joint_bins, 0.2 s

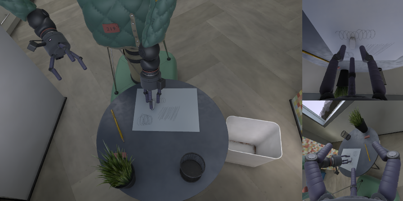R joints 41 27 43 119 112 60 -15, 402 -143 737, 71 60 -36, 57 -80 -21, 102. L joints 8 22 94 59 -141 23 155, 400 117 516, 34 -3 -94, -41 90 -17, 41. Torso joints 117. Camera 842 222 1259, -51 -13 -85, -7 99 -10

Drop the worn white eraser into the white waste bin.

128 128 128 128 128 128 128 255 129 129 128 127 127 128 128 102 128
